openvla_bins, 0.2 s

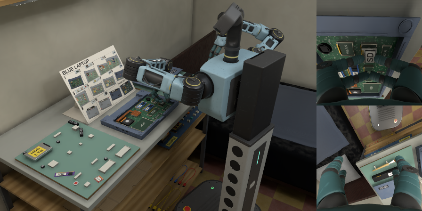R 355 -271 1741, 0 85 53, -84 29 -45, 112, tips 19 -66 131, 19 66 131, -19 66 131, -19 -66 131. L 12 -11 1689, -10 93 36, 86 26 -44, 17, tips 19 16 109, 19 -17 109, -19 -8 105, -19 8 106. Base. Camera 1740, 0 -85 -53

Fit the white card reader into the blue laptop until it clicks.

128 128 128 128 128 128 255 128 128 128 128 128 128 128 128 128 128 128 128 128 128 128 128 128 128 4 128 128 128 128 128 128 128 128 128 128 129 128 128 128 128
